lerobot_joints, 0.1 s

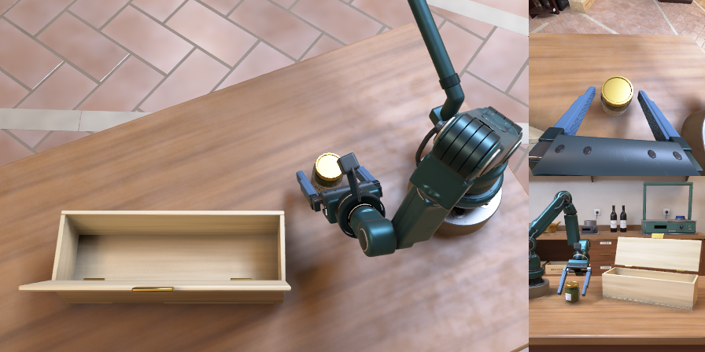R joints -24 35 139 -54 53 -6, 187 -107 41, -12 -76 -64, -99 15 0, 80. Camera 491 280 999, -19 -40 -90, -92 40 2
{"j1.pos": -23.7, "j2.pos": 35.3, "j3.pos": 139.2, "j4.pos": -53.8, "j5.pos": 53.2, "j6.pos": -6.0, "grip.pos": 100}

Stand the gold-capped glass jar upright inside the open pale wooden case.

{"j1.pos": -23.7, "j2.pos": 35.6, "j3.pos": 139.2, "j4.pos": -53.9, "j5.pos": 53.0, "j6.pos": -5.7, "grip.pos": 50}
